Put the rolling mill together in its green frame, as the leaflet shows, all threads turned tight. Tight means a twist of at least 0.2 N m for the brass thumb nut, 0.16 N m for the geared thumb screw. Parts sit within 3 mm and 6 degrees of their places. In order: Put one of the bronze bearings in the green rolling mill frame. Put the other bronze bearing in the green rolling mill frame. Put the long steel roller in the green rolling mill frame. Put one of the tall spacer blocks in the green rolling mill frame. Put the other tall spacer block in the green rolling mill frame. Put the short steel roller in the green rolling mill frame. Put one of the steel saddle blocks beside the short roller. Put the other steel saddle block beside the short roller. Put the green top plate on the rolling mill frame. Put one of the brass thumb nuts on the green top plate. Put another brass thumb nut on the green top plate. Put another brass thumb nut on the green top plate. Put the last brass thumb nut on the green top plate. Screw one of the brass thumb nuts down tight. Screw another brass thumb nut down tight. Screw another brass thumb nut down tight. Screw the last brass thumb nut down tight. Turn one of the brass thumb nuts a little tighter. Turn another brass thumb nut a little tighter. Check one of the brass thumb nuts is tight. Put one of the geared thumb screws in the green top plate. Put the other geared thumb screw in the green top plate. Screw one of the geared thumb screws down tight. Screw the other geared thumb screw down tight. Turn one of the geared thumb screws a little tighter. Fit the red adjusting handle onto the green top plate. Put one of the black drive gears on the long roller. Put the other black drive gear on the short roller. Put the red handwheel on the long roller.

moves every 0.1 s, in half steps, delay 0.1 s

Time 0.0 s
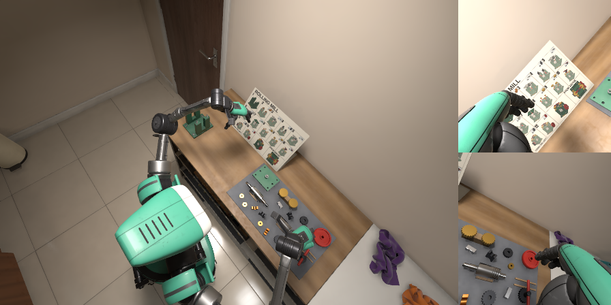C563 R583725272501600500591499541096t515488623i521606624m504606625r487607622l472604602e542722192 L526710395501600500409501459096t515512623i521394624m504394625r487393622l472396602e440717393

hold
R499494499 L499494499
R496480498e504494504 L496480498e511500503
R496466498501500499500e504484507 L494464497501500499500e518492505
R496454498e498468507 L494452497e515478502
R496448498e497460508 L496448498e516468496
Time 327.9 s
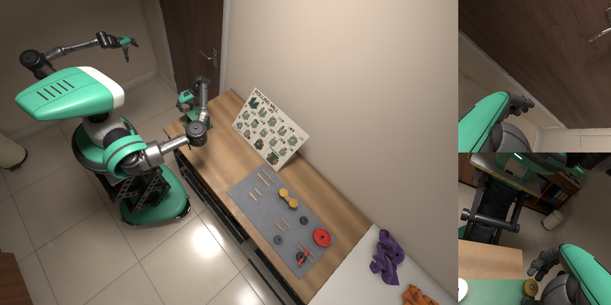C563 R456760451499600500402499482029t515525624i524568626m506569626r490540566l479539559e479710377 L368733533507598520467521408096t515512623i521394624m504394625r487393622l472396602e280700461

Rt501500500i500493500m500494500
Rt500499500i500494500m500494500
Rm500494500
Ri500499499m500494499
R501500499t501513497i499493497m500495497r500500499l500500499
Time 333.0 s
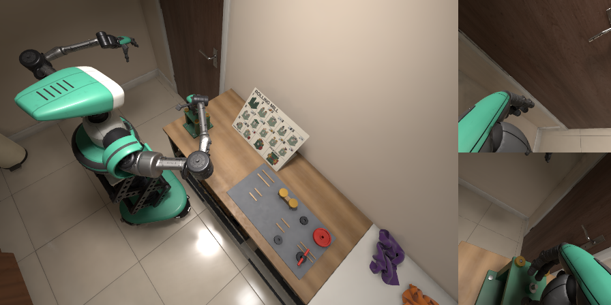C563 R468745437500600502451498587032t515524624i524571626m506570625r490540566l479539559e487698333 L368733533507598520467522408096t515512623i521394624m504394625r487393622l472396602e280700461

R519540477499432501500e506528533
R513544482500450500500e503518527
R507544490500468500500
R503528494
hold
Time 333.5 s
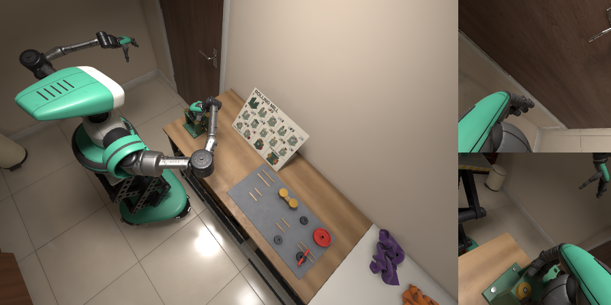C563 R473756432499600502414498552031t515524624i524570626m506570625r490540566l479539559e489706339 L368733533507598520467522408096t515512623i521394624m504394625r487393622l472396602e280700461

hold
R500500500500498500500
R500500500
hold
R500500500
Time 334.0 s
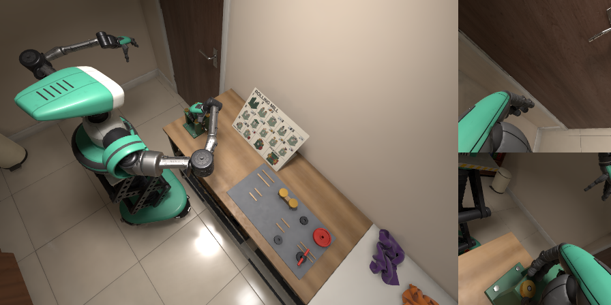C563 R473758431499600502413498549031t515524624i524570626m506570625r490540566l479539559e489706339 L368733533507598520467521408096t515512623i521394624m504394625r487393622l472396602e280700461

R500506500
R500512500
hold
hold
hold
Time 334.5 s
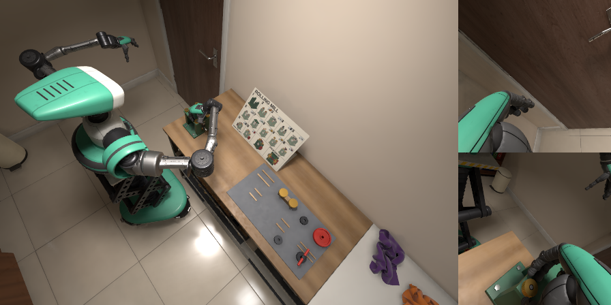C563 R473759432499600502413498549031t515524624i524570626m506570625r490540566l479539559e489707340 L368733533507598520467521408096t515512623i521394624m504394625r487393622l472396602e280700461

Rt500504500i500494500m500495500
hold
R500500500t500504501i500493500m500495500
Rt500499500i500493500m500494500
Ri500495500
Ri500499499m500494500
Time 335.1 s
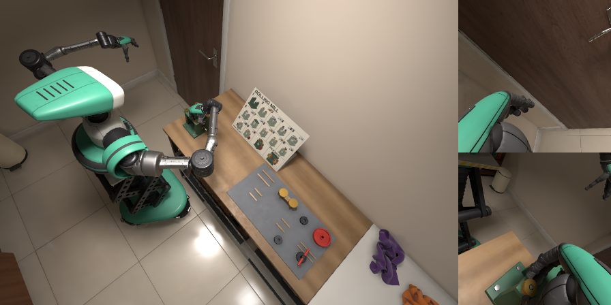C563 R473759432499600502413498549022t515526625i524563626m506563626r490540566l479539559e489707340 L368733533507598520467521408096t515512623i521394624m504394625r487393622l472396602e280700461

Rm500494500
Rt500507499i499493498m500497498
Rt501517496i498488497m500493496r500500498l500500498
Rt503527491i497483495m499488493r500500497
Rt504531488i497482493m499486492r500500497l501500497
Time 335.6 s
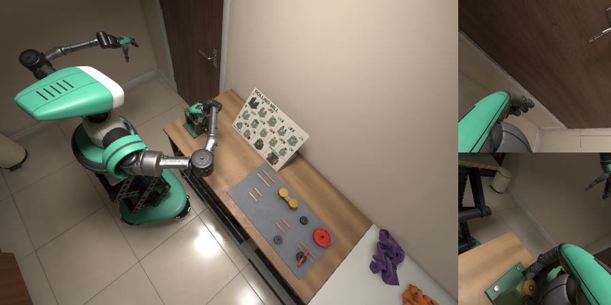C563 R472759432499600502413498549019t515527624i524561626m506560625r490540566l479539559e489707340 L368733533507598520467521408096t515512623i521394624m504394625r487393622l472396602e280700461

Rt503526491i497484494m499487494r500500497
Rt503520494i497487495m500490496r500500497l501501498
Rt503521493i497486495r500500497l501501498
Rt503525491i497484494m499488494r500500497l500500498
Rt503523492i497485495m499489495l500500498
